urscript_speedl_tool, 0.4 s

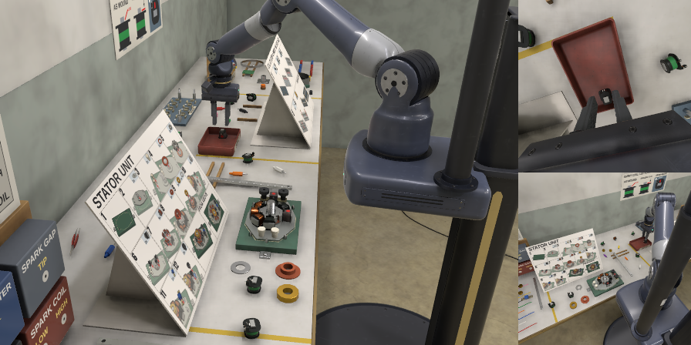R -111 613 1548, -1 100 -1, -99 -1 14, 29. Base. Camera 1483, 1 46 89, 100 -2 0

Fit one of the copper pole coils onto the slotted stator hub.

speedl(in_tool([0.141, 0.102, -0.074, 0.00, 0.00, 0.07]), a=5)
rq_move(179)
set_base([0.000, 0.000, 0.000])
